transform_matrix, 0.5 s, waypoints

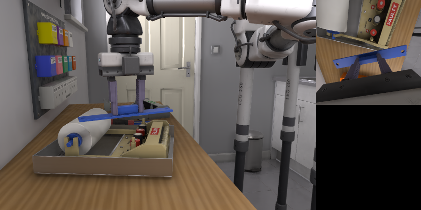R 661 30 165, 0 -1 -100, -100 8 0, 47. Base. Camera 861 564 278, -45 -87 -19, -89 46 -1
matrix: -0.079 -0.997 -0.005 0.661 -0.997 0.079 -0.011 0.030 0.011 0.004 -1.000 0.165; gripper: 0.047
base: 0.000 0.000 0.000

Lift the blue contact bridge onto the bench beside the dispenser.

matrix: -0.525 -0.851 0.000 0.692 -0.851 0.525 -0.007 0.079 0.006 -0.004 -1.000 0.096; gripper: 0.038
